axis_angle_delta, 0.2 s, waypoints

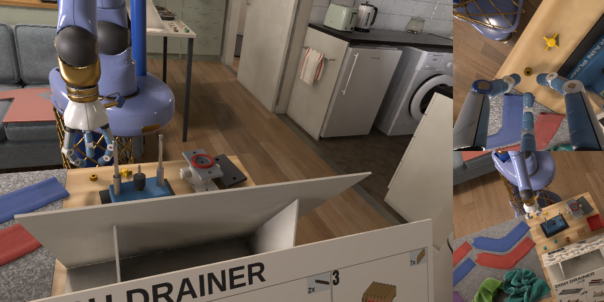R 351 -184 864, -1 1 -100, 97 -26 -1, 30, tips 0 -23 147, 20 12 147, -20 11 146. Base. Camera 980 -381 1285, -61 61 -52, 65 75 12

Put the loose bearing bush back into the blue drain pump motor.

position: -0.1 0.0 -0.7; rotation: -0.92 -0.40 -0.06 0.3; gripper: 2.9; index: 0.0 -0.1 -0.1; middle: 0.0 0.0 0.0
base: 0.0 0.0 0.0
